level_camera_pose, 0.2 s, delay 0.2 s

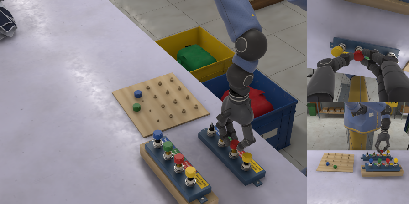R 215 1129 1198, 1 100 0, -60 1 80, 18, tips 0 -22 176, 15 20 177, -15 18 178. Base. Camera 2124, -3 62 78, 100 4 0
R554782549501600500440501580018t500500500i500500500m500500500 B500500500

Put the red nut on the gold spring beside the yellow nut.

R553783549501600500515500599003t500512496i500492497m500492497
